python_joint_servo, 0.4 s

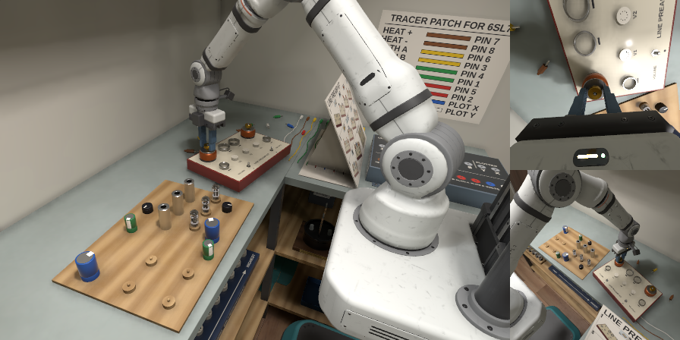R joints 20 42 94 0 44 88, 607 -195 95, 0 0 -100, -95 31 0, 31. Torso joints 521. Base. Camera 174 556 537, 29 -80 -52, -93 -37 6
arm.servo_j([0.343, 0.741, 1.640, 0.001, 0.762, 1.543])
arm.gripper.move(0.031)
torso.move(0.521)
base.move(0.000, 0.000, 0.000)

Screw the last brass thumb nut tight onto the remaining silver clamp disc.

arm.servo_j([0.344, 0.739, 1.642, 0.002, 0.762, 0.650])
